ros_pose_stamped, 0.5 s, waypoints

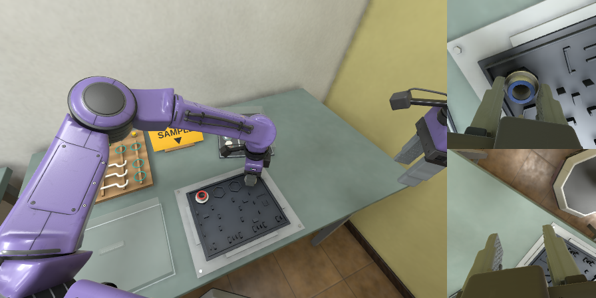R 441 -299 1110, 0 0 -100, -98 20 0, 50. L 504 8 888, 0 0 -100, -100 -5 0, 39. Base. Camera 127 17 1434, 65 15 -74, 22 -98 0
right_pose: {position: {x: 0.4406, y: -0.2991, z: 1.1098}, orientation: {x: 0.633, y: -0.774, z: 0.000, w: 0.001}}
right_gripper: {position: 0.0498}
left_pose: {position: {x: 0.5044, y: 0.0079, z: 0.8877}, orientation: {x: -0.724, y: 0.690, z: -0.001, w: 0.002}}
left_gripper: {position: 0.0394}
base: {forward: 0.0000, left: 0.0000, turn_left: 0.000}

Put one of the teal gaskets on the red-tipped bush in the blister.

right_pose: {position: {x: 0.4406, y: -0.2989, z: 1.1099}, orientation: {x: 0.633, y: -0.774, z: 0.000, w: 0.001}}
left_pose: {position: {x: 0.5084, y: 0.0867, z: 0.9417}, orientation: {x: -0.705, y: 0.709, z: -0.001, w: 0.000}}
base: {forward: 0.0001, left: 0.0000, turn_left: 0.000}
